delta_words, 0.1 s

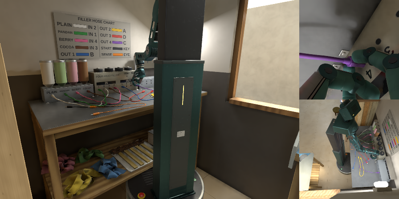R -109 250 1439, -26 91 32, -56 -42 72, 22, tips 0 29 106, 12 7 149, -13 7 149. Base. Camera 298, 0 25 97, 100 -1 0

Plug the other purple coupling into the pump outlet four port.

R left 10 up 3 away 13 tipnear 1 tipleft 3 close 15t500500500i479488486m522487485 B500500500
